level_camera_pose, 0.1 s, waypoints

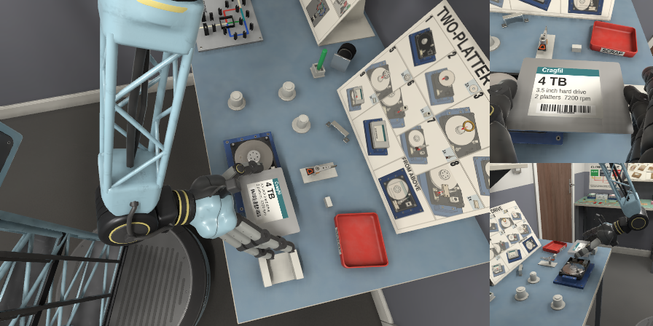R 37 566 132, 79 59 17, 22 -1 -98, 140, tips 0 -84 177, 30 98 175, 0 80 179, -30 101 174. Camera 658, -1 93 37, 100 1 0
R509642283579559517522499402140t500500500i500500500m500500500r500500500

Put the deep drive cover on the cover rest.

R515642254579558518522500402126t500520504m500466503r500498501
